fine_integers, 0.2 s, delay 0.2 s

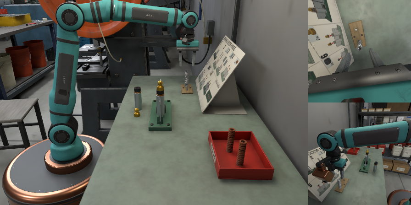R 730 142 139, 0 -1 -100, -100 2 0, 55. Camera 609 -1116 498, -4 91 -42, 100 4 -2
72963,14238,13866,22005,-22392,109,5521

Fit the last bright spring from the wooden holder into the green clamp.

72889,14288,13310,22042,-22410,51,5521
